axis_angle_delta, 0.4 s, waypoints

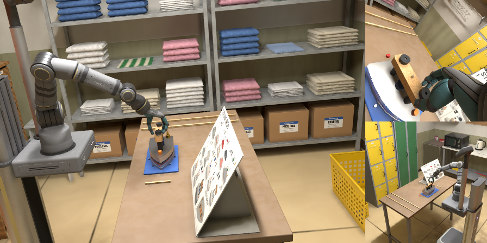R 502 -36 151, -2 -1 -100, 95 31 -3, 32, tips 12 17 104, 20 61 105, 5 61 105. Base. Camera 641 -1437 728, -2 93 -36, 100 -1 -9

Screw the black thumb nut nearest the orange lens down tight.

position: 0.2 -0.4 0.5; rotation: 0.02 -0.02 1.00 58.7; gripper: 3.2; thumb: 0.0 0.0 0.0; index: 0.0 0.1 0.0; middle: 0.0 0.0 0.0
base: 0.0 0.0 0.0
